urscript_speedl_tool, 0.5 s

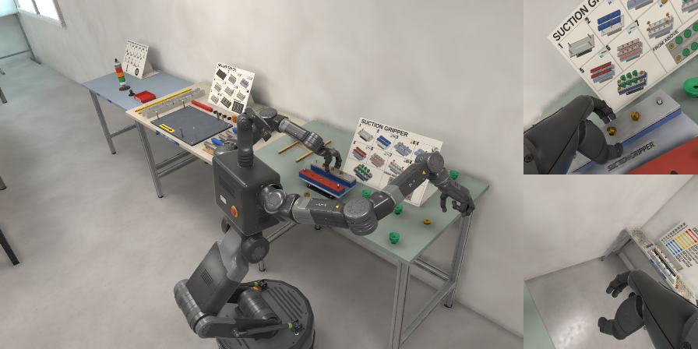R 580 994 1156, 0 100 0, 93 0 -37, 46, tips 15 16 124, 23 77 125, 6 78 126, -10 40 66, -22 39 60. L 225 1127 1685, 3 100 -1, -75 2 -67, 43, tips 14 -16 124, 24 -74 125, 6 -74 126, -10 -43 56, -22 -42 51. Base. Camera 2066, -6 55 83, 99 11 0

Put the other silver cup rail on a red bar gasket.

speedl(in_tool([0.000, 0.000, 0.000, 0.00, 0.00, 0.00]), a=5) # right
rq_move(132) # right
set_thumb([0.000, 0.000, 0.000]) # right
set_index([0.000, 0.000, 0.000]) # right
set_middle([0.000, 0.000, 0.000]) # right
set_ring([0.000, 0.000, 0.000]) # right
set_little([0.000, 0.000, 0.000]) # right
speedl(in_tool([-0.016, -0.011, -0.086, 0.00, 0.00, 0.00]), a=5) # left
rq_move(111) # left
set_thumb([0.002, 0.010, 0.000]) # left
set_index([0.000, -0.014, 0.000]) # left
set_middle([0.000, -0.014, 0.000]) # left
set_ring([0.001, 0.002, 0.009]) # left
set_little([-0.001, 0.003, 0.008]) # left
set_base([0.000, 0.000, 0.000])
